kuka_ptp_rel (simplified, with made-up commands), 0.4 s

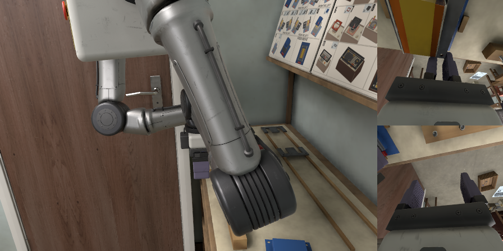R joints 13 29 -79 131 18 -104 102, 164 -66 127, 0 0 -100, -31 -95 0, 77. L joints -15 -8 -26 109 -14 -103 3, 261 44 69, -7 2 -100, -31 -95 0, 15. Torso joints 526. Base. Camera -71 -700 489, 29 89 -34, 94 -33 -5

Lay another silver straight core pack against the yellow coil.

L: PTP_REL {A1 0.05, A2 -0.02, A3 0.02, A4 -0.01, A5 0.01, A6 -0.01, A7 -0.01}
L: GRIP(29.9)
